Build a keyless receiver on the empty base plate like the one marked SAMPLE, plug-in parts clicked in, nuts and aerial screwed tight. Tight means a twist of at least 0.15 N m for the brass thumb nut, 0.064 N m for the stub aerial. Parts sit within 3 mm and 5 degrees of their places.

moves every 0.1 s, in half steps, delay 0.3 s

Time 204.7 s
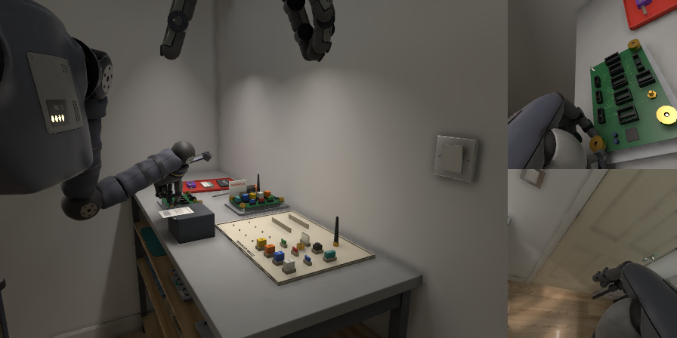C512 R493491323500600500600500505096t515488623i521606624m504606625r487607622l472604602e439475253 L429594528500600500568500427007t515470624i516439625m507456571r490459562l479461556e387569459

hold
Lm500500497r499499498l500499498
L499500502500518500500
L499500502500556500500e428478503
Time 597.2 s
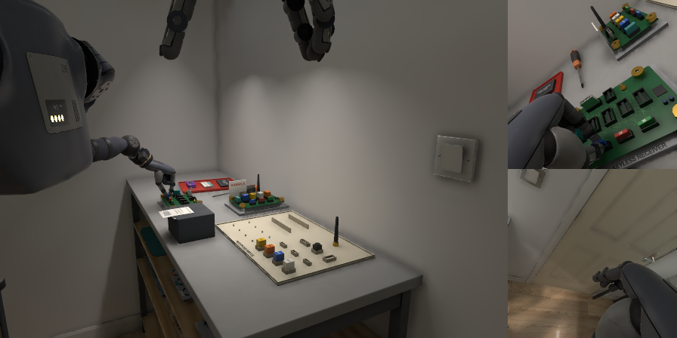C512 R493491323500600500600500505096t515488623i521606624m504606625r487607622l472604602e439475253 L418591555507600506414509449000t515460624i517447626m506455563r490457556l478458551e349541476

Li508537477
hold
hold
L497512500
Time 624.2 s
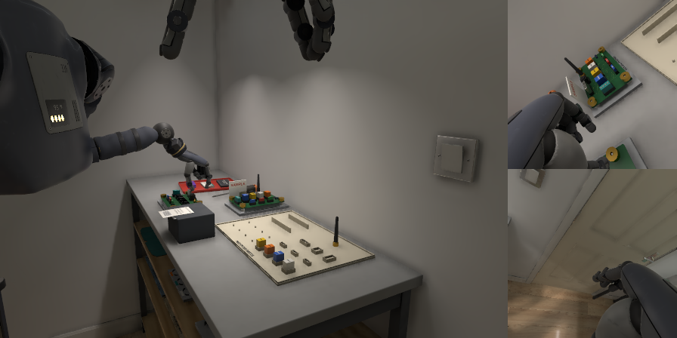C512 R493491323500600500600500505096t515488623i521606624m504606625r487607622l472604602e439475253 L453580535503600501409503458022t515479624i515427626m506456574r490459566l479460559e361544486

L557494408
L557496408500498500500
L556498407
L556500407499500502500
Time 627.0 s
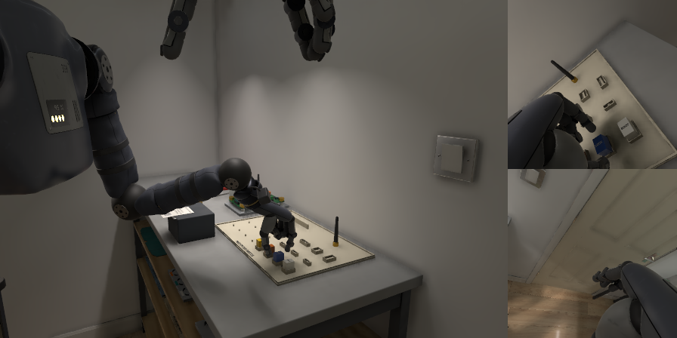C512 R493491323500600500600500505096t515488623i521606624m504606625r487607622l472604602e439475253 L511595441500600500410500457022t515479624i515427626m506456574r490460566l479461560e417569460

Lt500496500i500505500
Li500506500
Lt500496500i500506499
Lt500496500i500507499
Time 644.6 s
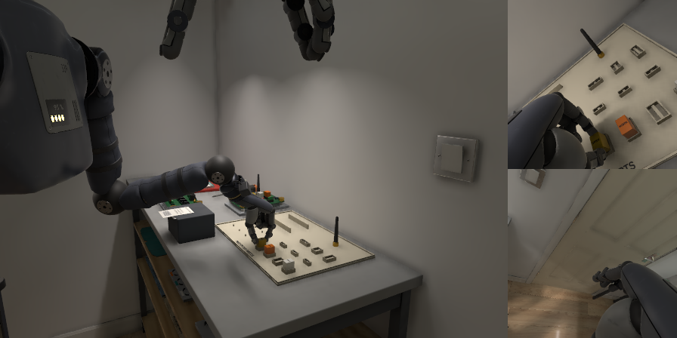C512 R493491323500600500600500505096t515488623i521606624m504606625r487607622l472604602e439475253 L501595461500600500410500455006t515467624i516437625m507456569r491460561l479460555e403568468

L500488500m500500497r500499497l500499498
L499468502
L490450517m500500497r500499498l500499498
L473438539
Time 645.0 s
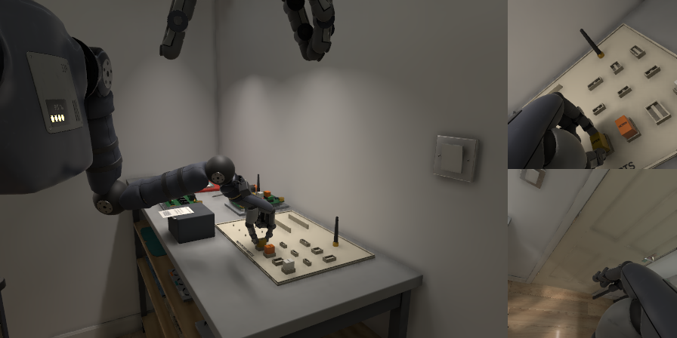C512 R493491323500600500600500505096t515488623i521606624m504606625r487607622l472604602e439475253 L501595461500600500411500455006t515467624i516437625m507456567r490460559l479460553e403568468

L454438561
L443450575m500499499r500498499l500499499
L438464581
L437472583
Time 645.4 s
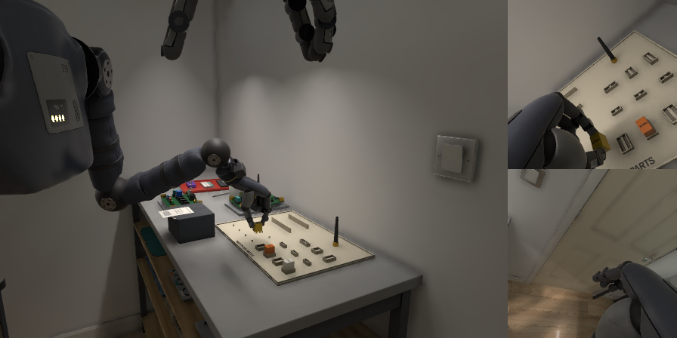C512 R493491322500600500600500505096t515488623i521606624m504606625r487607622l472604602e439475253 L497584467500600500411500455006t515467624i516437625m507456563r490459557l478459551e403567471

L436478585
L438482586
L435486586
L434492588500502500500
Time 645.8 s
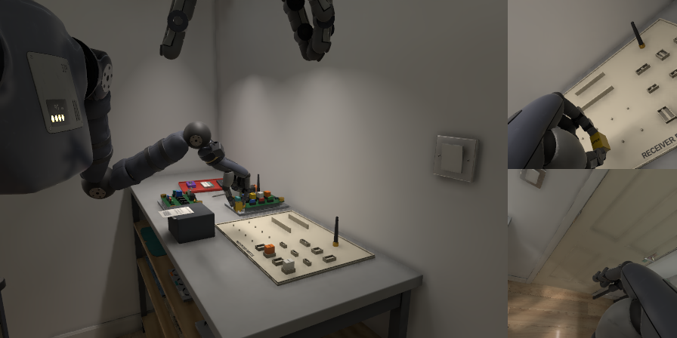C512 R493491323500600500600500505096t515488623i521606624m504606625r487607622l472604602e439475253 L482575487500600500410500456006t515467624i516437625m507455563r490457556l478458551e386559483

L434496588
L436496587
L436500587
L435502586
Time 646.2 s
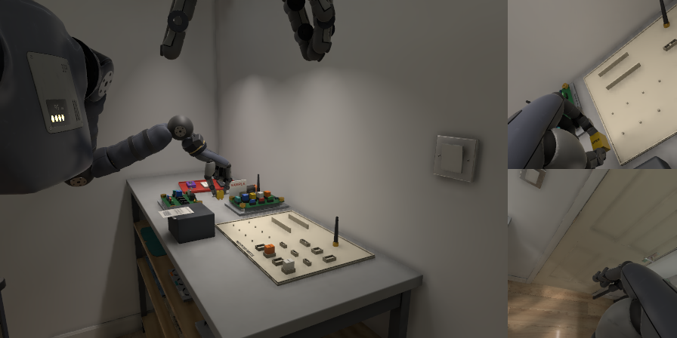C512 R493491323500600500600500505096t515488623i521606624m504606625r487607622l472604602e439475253 L469573504500600500410500457006t515467624i516437625m507455563r490457556l478458551e373553485

L435506586
L435508586
L435512586503500500500
L436518585
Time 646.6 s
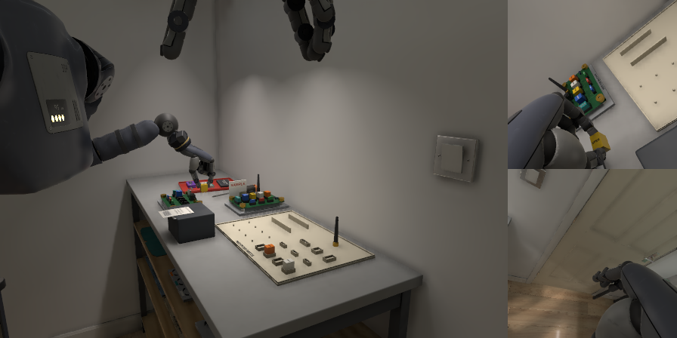C512 R493491323500600500600500505096t515488623i521606624m504606625r487607622l472604602e439475253 L454573523500600500410500457006t515467624i516437625m507455563r490457556l478458551e362546484

L437526583500500500500
L440534583
L452540567
L469544541
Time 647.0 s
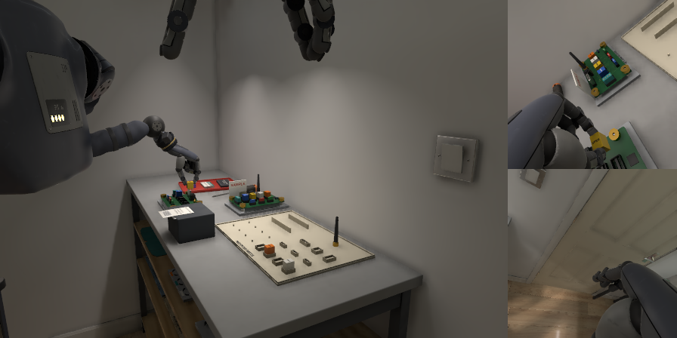C512 R493491323500600500600500505096t515488623i521606624m504606625r487607622l472604602e439475253 L438577544501600500410501457006t515467624i516437625m507455563r490457556l478458551e355541484

L484534521
L494516505
hold
hold
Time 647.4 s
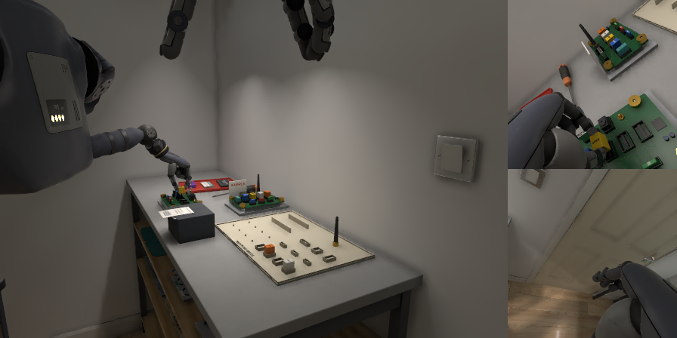C512 R493491323500600500600500505096t515488623i521606624m504606625r487607622l472604602e439475253 L430586554501600500410501457006t515467624i516437625m507455563r490457556l478458551e356541485

L500500500
L499504502501500498500
L498508503502498494500
L497508500502496494500
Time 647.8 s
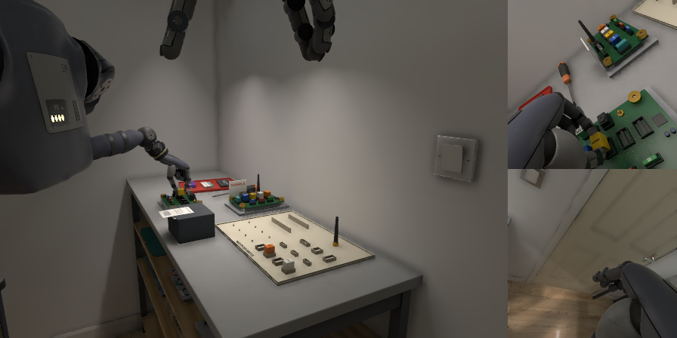C512 R493491323500600500600500505096t515488623i521606624m504606625r487607622l472604602e439475253 L430586554501600500410501457006t515467624i516437625m507455563r490457556l478458551e356541485

L497506500
L500504500
L500502500
hold
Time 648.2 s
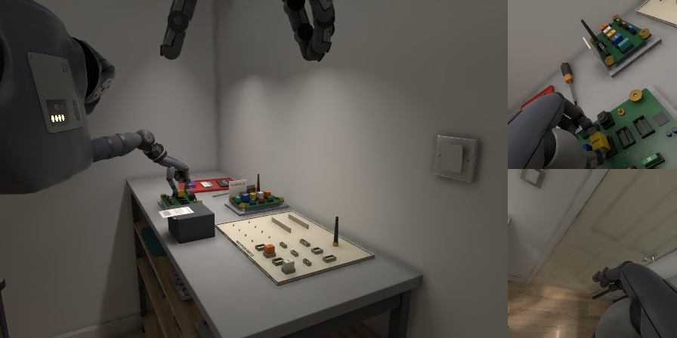C512 R493491323500600500600500505096t515488623i521606624m504606625r487607622l472604602e439475253 L429588555504600502411504455006t515467624i516437625m507455563r490457556l478458551e356543483

Lt505470486
hold
hold
L501502498
hold
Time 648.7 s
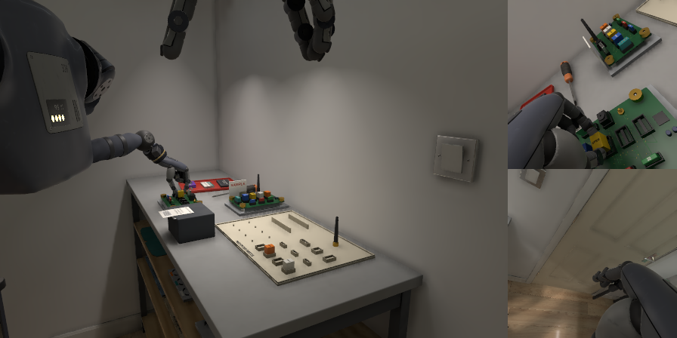C512 R493491323500600500600500505096t515488623i521606624m504606625r487607622l472604602e439475253 L429588555504600502411504455006t516467624i516437625m507455563r490457556l478458551e356543483

L500502500498500499500
L500500500
hold
hold
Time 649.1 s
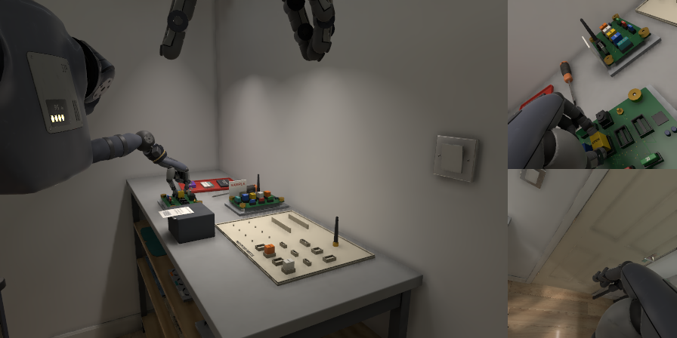C512 R493491323500600500600500505096t515488623i521606624m504606625r487607622l472604602e439475253 L430589554504600502411504455006t516467624i516437625m507455563r490457556l478458551e356543483

L500502500t505466484i507534483
L498506499t505465483i507535482
L498510499
L498512499
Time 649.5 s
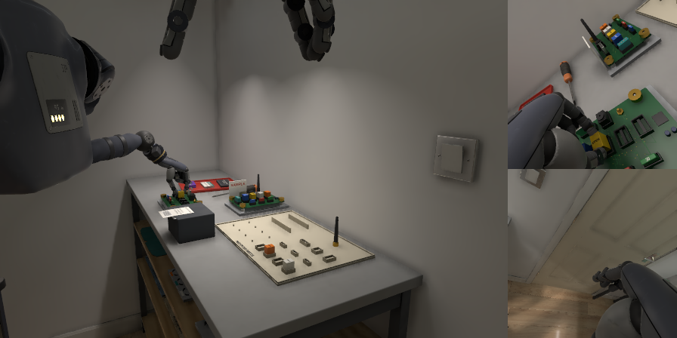C512 R493491323500600500600500505096t515488623i521606624m504606625r487607622l472604602e439475253 L430589555504600501411504455006t516467624i516437625m507455563r490457556l478458551e357543483

L497518500
L497520500
hold
L497518500
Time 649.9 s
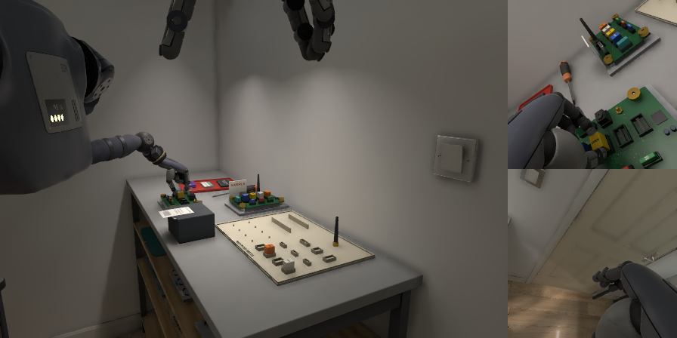C512 R493491322500600500600500505096t515488623i521606624m504606625r487607622l472604602e439475253 L429590554505600501411505455006t516467624i515437625m507455563r490457556l478458551e357544483

hold
hold
L498520499t506461479i508539478
L496524499t507458476i510542475
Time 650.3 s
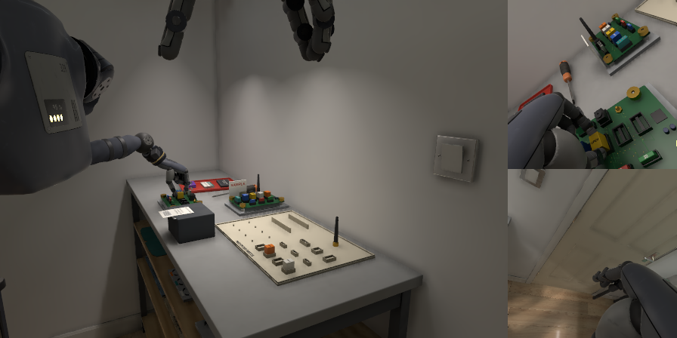C512 R493491322500600500600500505096t515488623i521606624m504606625r487607622l472604602e439475253 L429590554505600502411505455006t516467624i515437625m507455563r490457556l478458551e357544482

L494526498t507457475i510542474
L494530498t506457475
L494532498
L494532498t507461477i510546474
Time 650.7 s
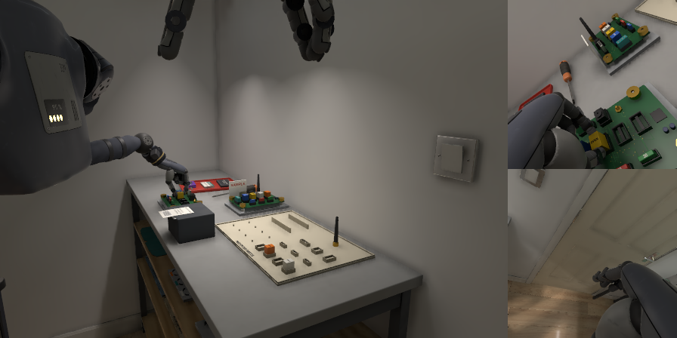C512 R493491322500600500600500505096t515488623i521606624m504606625r487607622l472604602e439475253 L429590554505600502411506455004t515464623i515435625m507455563r490457556l478458551e357544482

hold
hold
hold
L494528501499500502500
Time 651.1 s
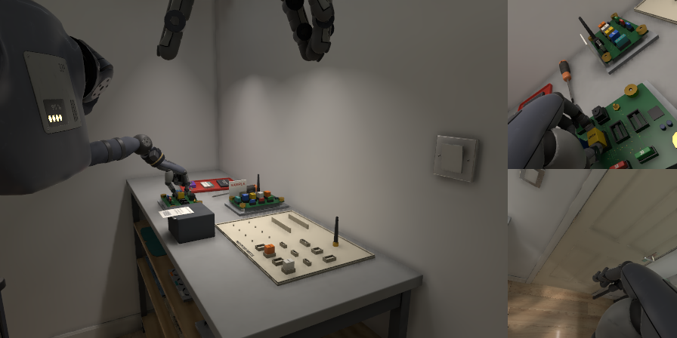C512 R493491322500600500600500505096t515488623i521606624m504606625r487607622l472604602e439475253 L428591554506600502411506455001t514459621i514429625m507455563r490457556l478458551e357544481

L491528498500500497500i511551472
L490528497500500497500
L491530498500498497500
L493528500
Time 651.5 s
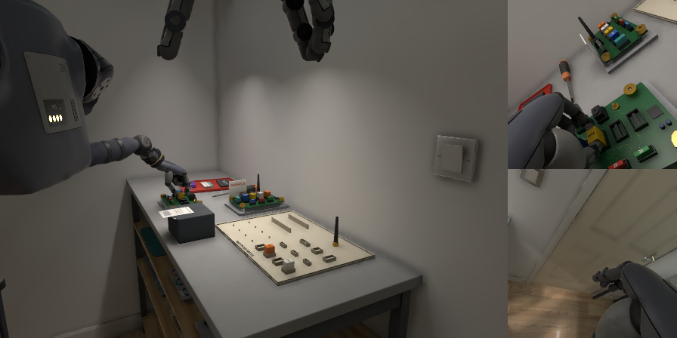C512 R493491322500600500600500505096t515488623i521606624m504606625r487607622l472604602e439475253 L428592554507600503411507456001t515458620i514428625m507455563r490457556l478458551e356544481

hold
hold
L494530501496500505500t507470480i512556471
L493534500495500506500
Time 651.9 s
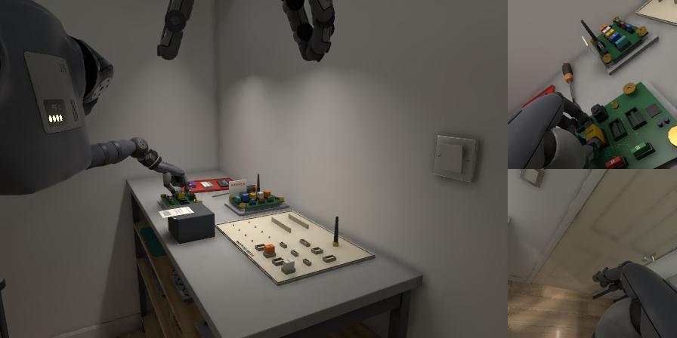C512 R493491322500600500600500505096t515488623i521606624m504606625r487607622l472604602e439475253 L427592553510599505411511455000t514454619i514425625m507455563r490457556l478458551e356546478

L493536500494500508500t507469480i512557470
L493538500496500509500
hold
L496536502t507473482
hold
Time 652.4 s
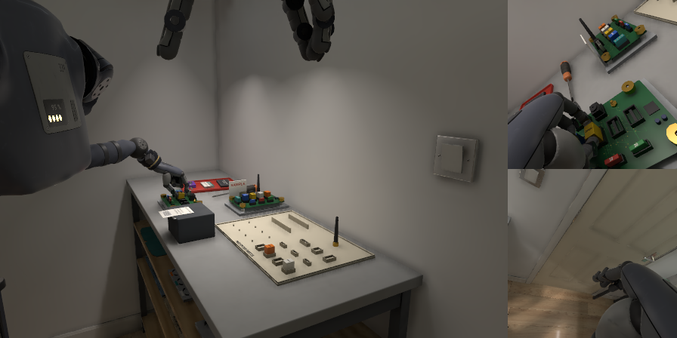C512 R493491321500600500600500505096t515488623i521606624m504606625r487607622l472604602e439475253 L427593553509600504411510456000t514451617i514422624m507455563r490457556l478458551e356545478

hold
L498528503t506477485i512559473
L500522503t505480489i510556477
L500516503t505483491i510554480
L502510501t504484492i509552482
Lt504484492i508550483
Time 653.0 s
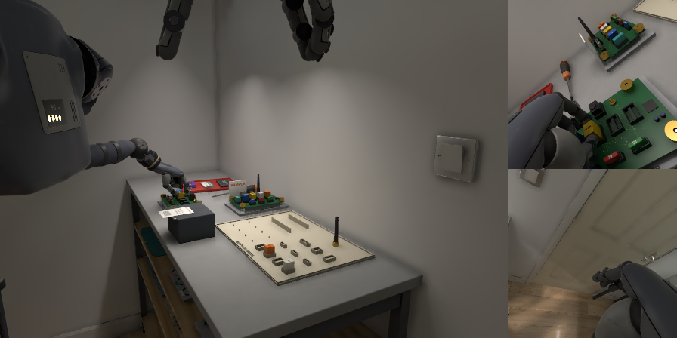C512 R493491322500600500600500505096t515488623i521606624m504606625r487607622l472604602e439475253 L426593553508600504411509456000t515450616i514421624m507455563r490457556l478458551e355545478

L499514502496500505500t504483491i508547483
Lt504483491i507545484
Li507544484
L497514498t503484492i506542485
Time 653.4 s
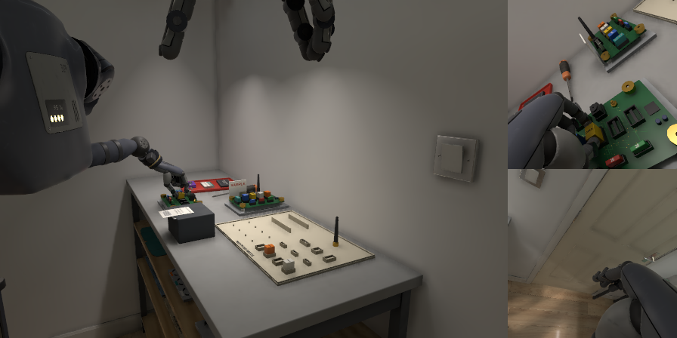C512 R493491322500600500600500505096t515488623i521606624m504606625r487607622l472604602e439475253 L427592553507600503411508456000t515453619i514424626m507455563r490457556l478458551e355545479

L498510499t503485493i505540487
L500506500i505539487
L501506498t503485493i504537488
L501504496i502535488
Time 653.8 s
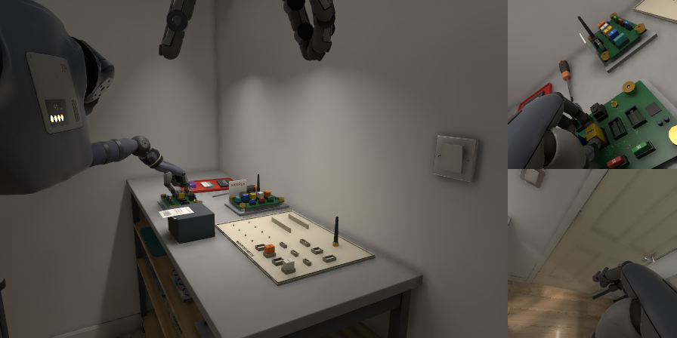C512 R493491322500600500600500505096t515488623i521606624m504606625r487607622l472604602e439475253 L427592553506600503411507456000t515455619i515425626m507455563r490457556l478458551e356544480

L502504494
L502504497
Li503532489
hold
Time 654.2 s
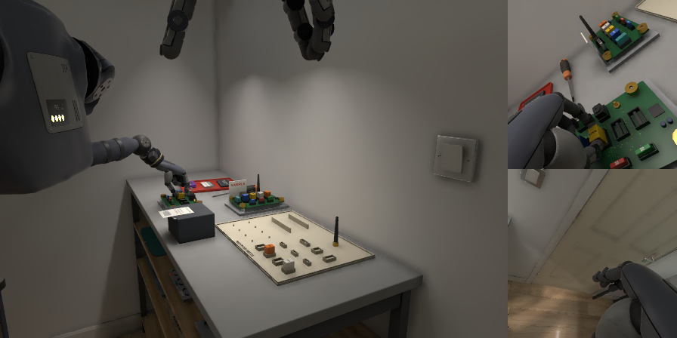C512 R493491323500600500600500505096t515488623i521606624m504606625r487607622l472604602e439475253 L428591554506600502411506455001t516458621i517428627m507455563r490457556l478458551e356544480

Li505531490
Lt504482492
L500504500
L501500498t504483493i505530491
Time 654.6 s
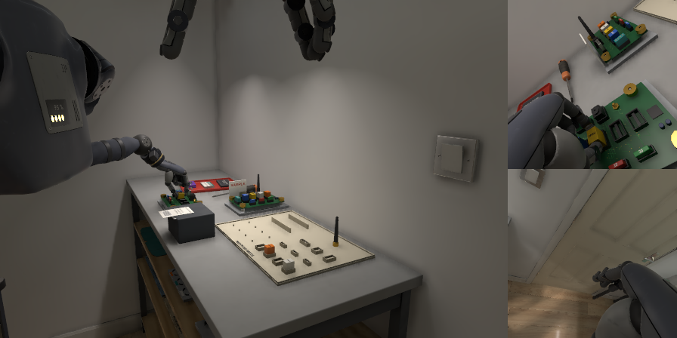C512 R493491323500600500600500505096t515488623i521606624m504606625r487607622l472604602e439475253 L428591554505600502411506456002t515459621i514429626m507455563r490457556l478458551e356544481

L503498500
L504496501
L506494499
L508494499t502482492i502527490
L508492499
hold
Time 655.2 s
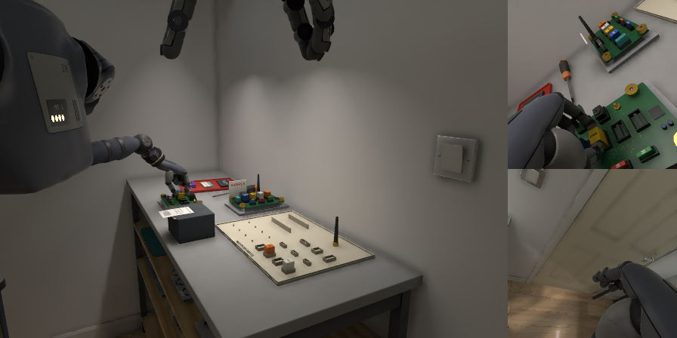C512 R493491323500600500600500505096t515488623i521606624m504606625r487607622l472604602e439475253 L428591554505600502411505455003t517460622i517430627m507455563r490457556l478458551e356544481

Li502525491
hold
hold
L502498501t502485495i501518495
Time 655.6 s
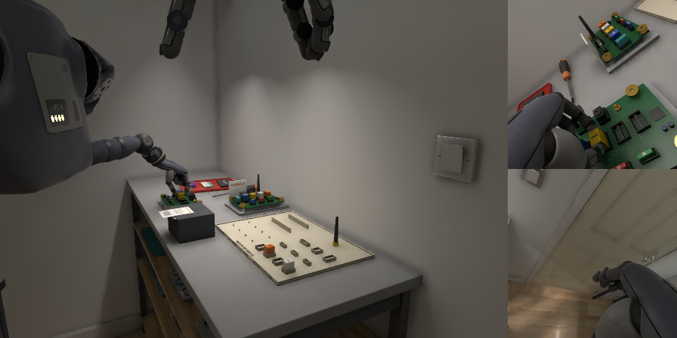C512 R493491323500600500600500505096t515488623i521606624m504606625r487607622l472604602e439475253 L429591554505600501411505455004t516462622i517432626m507455563r490457556l478458551e356544482

L499508502t502491497i501512497
Lt500496499i500504499
L500504503t499500499i501499500
Lt499501500i501498500
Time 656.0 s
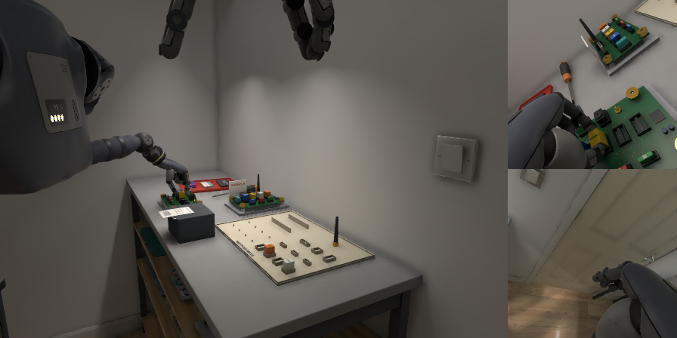C512 R493491322500600500600500505096t515488623i521606624m504606625r487607622l472604602e439475253 L429590554505600502411505455004t516463622i515432626m507455563r490457556l478458551e356544482

L502502501t500503500i501497500
Lt500503500i501496500
Lt500510501i500497500m500501505r500500503l500502504
Lt499510501i499500499m500501506r500501504l500501503
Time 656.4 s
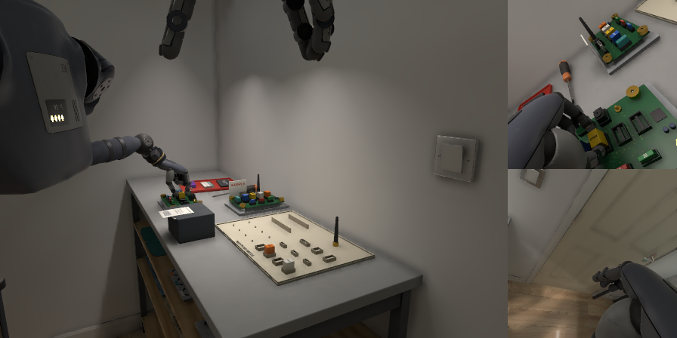C512 R493491323500600500600500505096t515488623i521606624m504606625r487607622l472604602e439475253 L429591554505600502411506456008t516465623i515430626m507455563r490457556l478458551e357544482

Lm499500506r500502507l501502505
Li500502500m499500506r500501504l500501502
Lm500500505r499499503
L500498500501500496500t500501501m500501504r500500502l500500502
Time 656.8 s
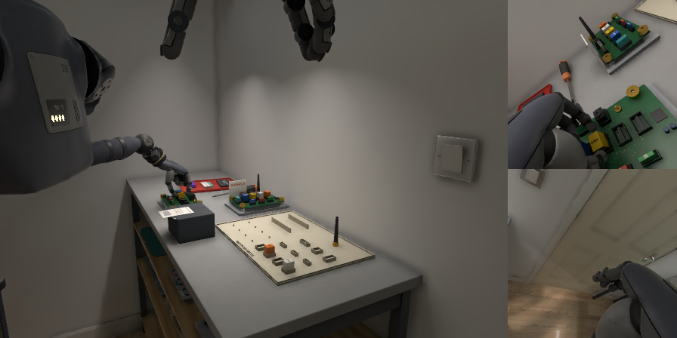C512 R493491323500600500600500505096t515488623i521606624m504606625r487607622l472604602e439475253 L429591555505600502411506456018t515475624i515427626m507456568r490458559l478459554e357544482

L500492497508502486500m500500502r500500502
L499490494513504480500
L498492496508504486500r500501501l501500502
Lr500501501
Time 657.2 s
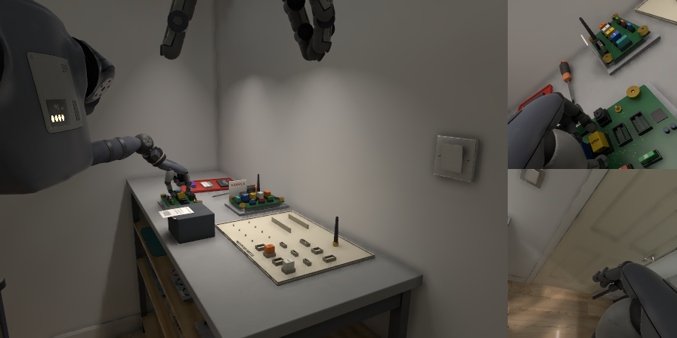C512 R493491323500600500600500505096t515488623i521606624m504606625r487607622l472604602e439475253 L429591555507600502411507456019t515477624i516428626m506456573r490458563l478461556e357544482

Lr500501501
L500502500500500500500t500494500i499507500l500500501
Lr500500501
Lt500494500i500507500
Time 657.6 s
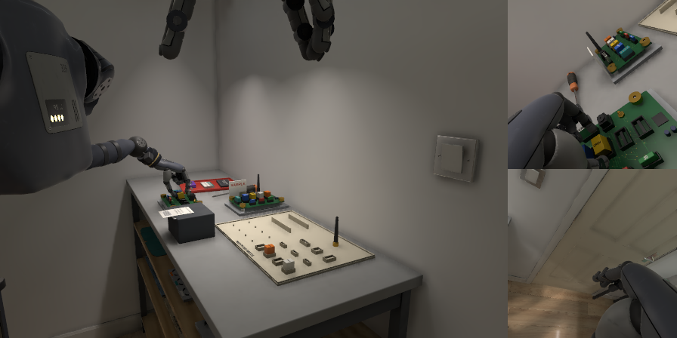C512 R493491323500600500600500505096t515488623i521606624m504606625r487607622l472604602e439475253 L429589554516598508411518458020t515477625i516428626m506456574r490459565l479461559e356547477

Lt500495500i501508500
Lt500495500i501507500
Lt501493498i501509497
Lt502481493i503520492m500500498r500500497l500500498
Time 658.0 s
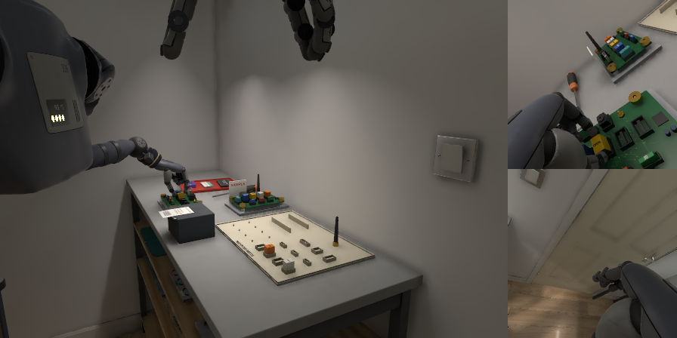C512 R493491323500600500600500505096t515488623i521606624m504606625r487607622l472604602e439475253 L429589554516598508411518458010t515471625i515435626m506456574r490460566l479461559e356547477

Lt504469486i506530485m500500497
Lt504466484i506531484m500500497r500500497l501500497
Lt504466485i506532484m500500497r500500497
Lm500500497l501499498
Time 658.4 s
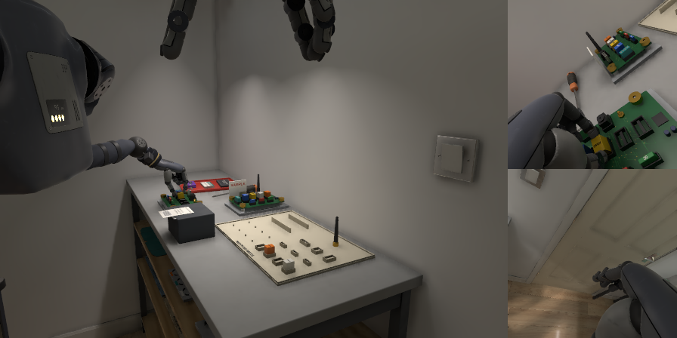C512 R493491323500600500600500505096t515488623i521606624m504606625r487607622l472604602e439475253 L430589554516598508411518458008t515470624i515439626m506456573r490460565l478461558e356547477

Li506532484m500500497r500500497l500500498
Lm500500497r500500497l500500498
hold
L500494500m500500497r500499497l500499498
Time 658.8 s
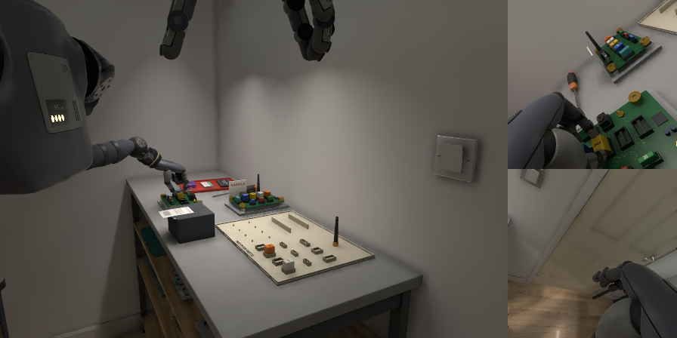C512 R493491323500600500600500505096t515488623i521606624m504606625r487607622l472604602e439475253 L429589554516598508411518458007t515469624i516439626m506456569r490460561l479460556e356547477

L500490500499500502500
L503490502497500508500m500500497l500499498
L505492504492500514500r499499499
L506494505490500517500
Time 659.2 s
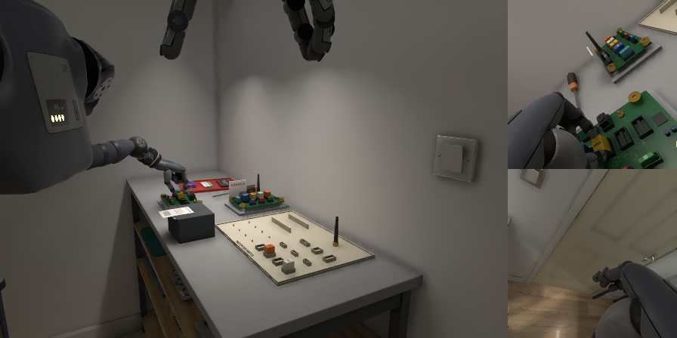C512 R493491323500600500600500505096t515488623i521606624m504606625r487607622l472604602e439475253 L429589554516598508411518458007t515469624i515439625m506456566r491460559l479460553e356546477

L506494505491498516500m500499499r499499499l500499499
hold
L500498500500500503500
hold
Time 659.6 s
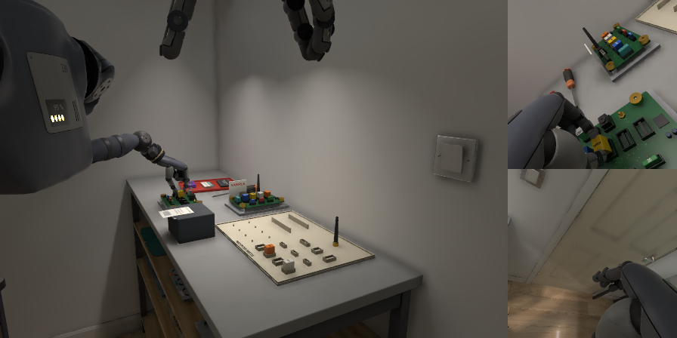C512 R493491323500600500600500505096t515488623i521606624m504606625r487607622l472604602e439475253 L430587555506600502410506457007t515469624i515439625m507456564r490458557l478459552e356542484

hold
L502502501496500505500
L502506501494498511500
L502508501
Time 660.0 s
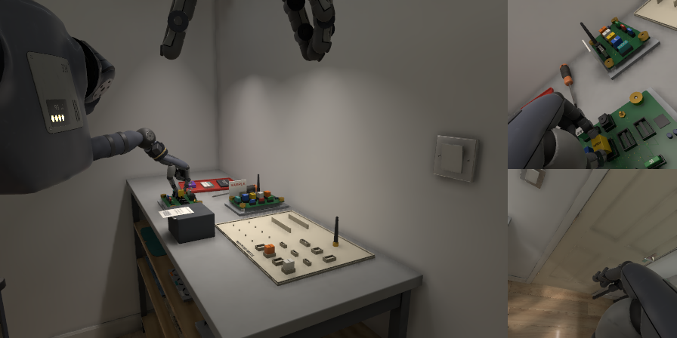C512 R493491323500600500600500505096t515488623i521606624m504606625r487607622l472604602e439475253 L430587555503600501410504457007t515469624i515439625m507455563r490458556l478458551e356542485

hold
L500500500
L500500500
hold
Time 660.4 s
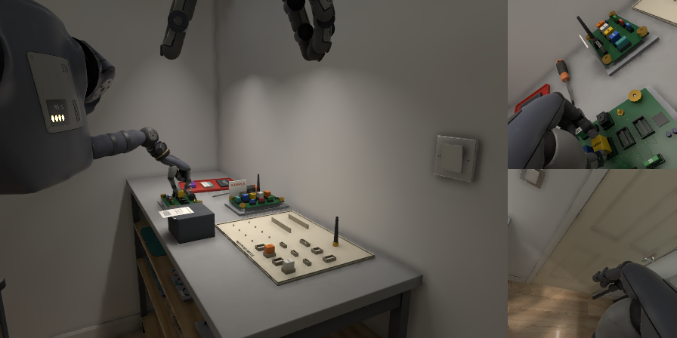C512 R493491323500600500600500505096t515488623i521606624m504606625r487607622l472604602e439475253 L430588555499600498410498456007t515469624i515439625m507455563r490458556l478458551e357540487

hold
L500502500
hold
hold
